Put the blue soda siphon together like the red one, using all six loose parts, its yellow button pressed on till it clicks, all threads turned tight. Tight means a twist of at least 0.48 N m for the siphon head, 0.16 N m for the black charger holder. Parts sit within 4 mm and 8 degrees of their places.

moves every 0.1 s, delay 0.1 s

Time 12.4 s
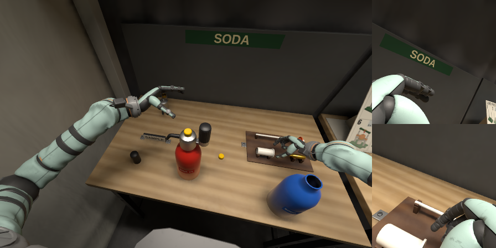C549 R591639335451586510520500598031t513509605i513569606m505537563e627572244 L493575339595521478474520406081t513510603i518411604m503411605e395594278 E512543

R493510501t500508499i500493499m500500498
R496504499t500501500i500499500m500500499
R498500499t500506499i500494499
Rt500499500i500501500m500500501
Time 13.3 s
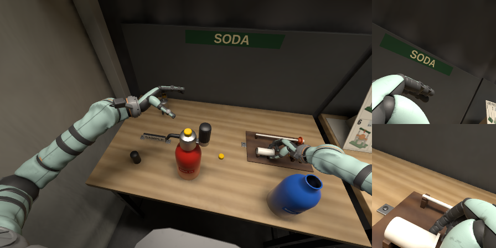C549 R589643336451587510520500598019t513517604i513561605m505537562e626575245 L493575339595521478474520406081t513510603i518411604m503411605e395594278 E512543

hold
Rt500503500
Rt500503500
Rt500504500
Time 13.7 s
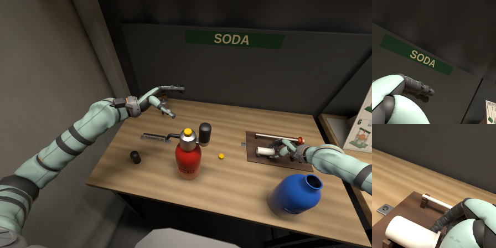C549 R589643336451587510520500598016t513521604i513563605m505537562e626575245 L493575339595521478474520406081t513510603i518411604m503411605e395594278 E512543

Rt500499500
Rt500504499i500495499m500500499
Rt500510497i501489498m500500497
Rt501513497i502487498
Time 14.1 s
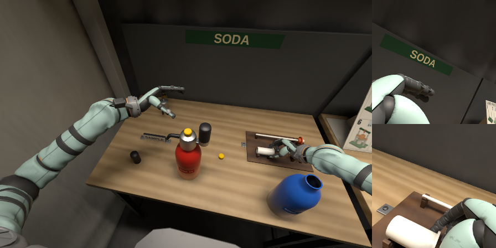C549 R589643336451587510520500598015t513521604i513562605m505537562e626575245 L493575339595521478474520406081t513510603i518411604m503411605e395594278 E512543

Rm500500497
Rm500500497
Ri501488497
R499498499m500500497
R499497499
R499490499
R499480499501499499500m500500498
